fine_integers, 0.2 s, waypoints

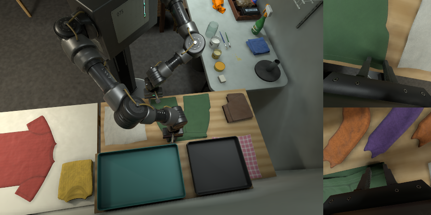R 588 -207 824, 12 -12 -99, -67 -74 0, 34. L 343 -92 823, 9 -8 -99, -67 -74 0, 34. Base. Camera 648 -440 1831, -22 32 -92, 76 65 5
58820,-20671,82426,28600,-11085,2435,3392,34318,-9238,82317,28849,-11140,1686,3365,0,0,0

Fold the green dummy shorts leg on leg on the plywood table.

58814,-20583,81837,28614,-11079,2485,3392,34306,-9201,81842,28834,-11139,1730,3365,-18,0,1
